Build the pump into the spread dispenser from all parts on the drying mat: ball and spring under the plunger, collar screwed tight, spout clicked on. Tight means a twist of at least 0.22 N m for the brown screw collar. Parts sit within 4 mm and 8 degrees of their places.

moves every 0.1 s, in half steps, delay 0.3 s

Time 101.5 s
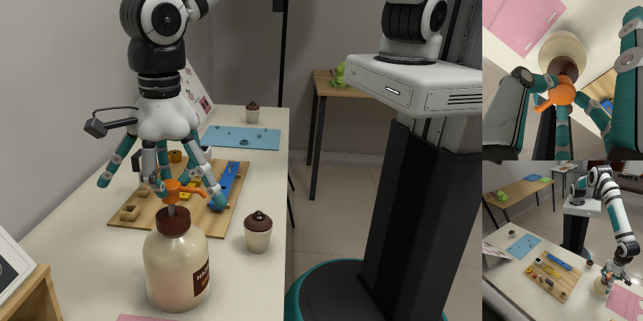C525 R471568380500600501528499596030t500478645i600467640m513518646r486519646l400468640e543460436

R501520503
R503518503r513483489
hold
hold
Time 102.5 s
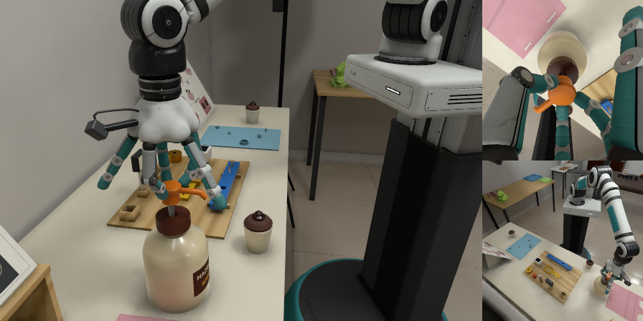C525 R471568380500600501528499596030t500478645i600467640m513519646r486519646l400468640e543461436

R501490503
hold
hold
hold
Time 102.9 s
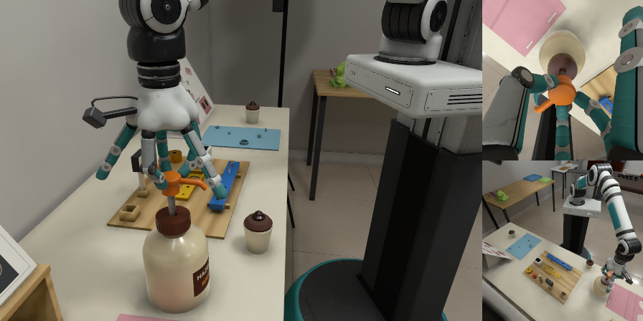C525 R471564380500600501528499596030t500478645i600467640m513519646r486519646l400468640e544459437

R502502501
R502512501
R503518503
R503518503t500517491m490487492r510486492
R501512503t500506498m497495498r504495498
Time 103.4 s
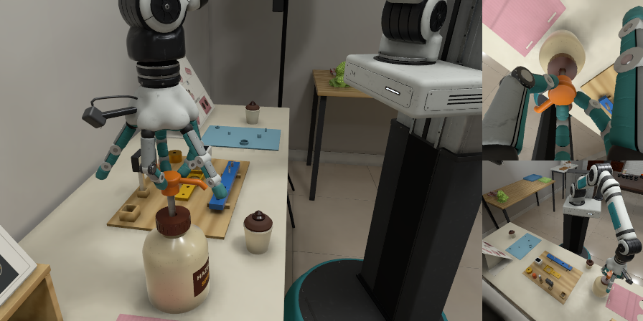C525 R471564380500600501528499596030t500478645i600467640m513519646r486519646l400468640e544459437

R501506503t500499500m501500500r500501500
hold
R503498503t500500499m500501499r500501499
R503490503t500500499r499500499
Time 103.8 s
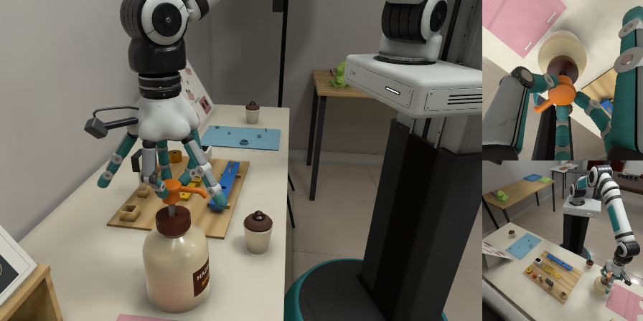C525 R471568380500600501528499596031t500477646i600467640m513519646r486520646l400468640e543460436

R503476503t500498500m501502500r498502500
R505452504498500504500t500493500i504499497m505506500r496506500l496499497
R510434508494500508500t500489501i507498495m507509501r494508501l493498495
R521432517486500518500t500489501i507498494m506509501r495508501l493498495
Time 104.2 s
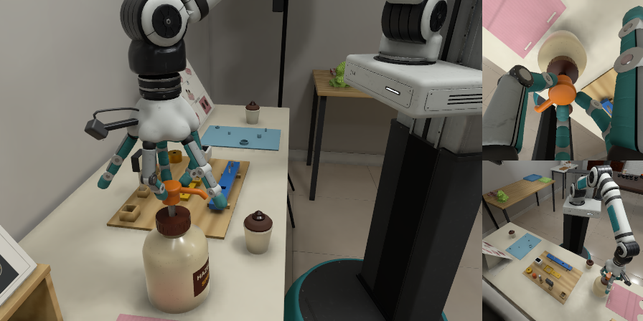C525 R471568380500600501528499596034t500475646i600467640m515520646r485521646l400468640e543460437

R532440526479500526500i507498494l493497494
R539446531474500531500i507498494m502503500r498503500l495498495
R546452536473500534500i506498495
R550460540472500536500l496499497
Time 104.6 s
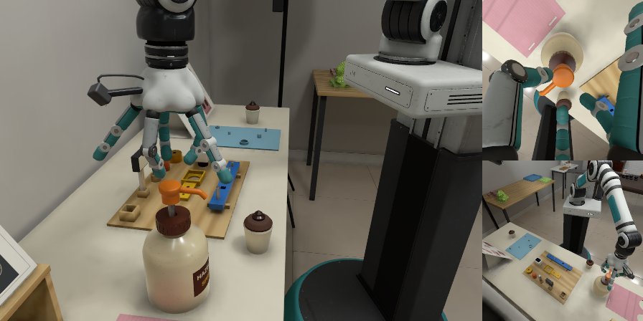C525 R472558381496600498528503596050t500467646i604466637m519527646r480527646l396467637e550450441

R554464542472500536500l497499497
R551468539477500529500
R541474532485500520500i500500499l496499497
R523486518492500510500l497499497
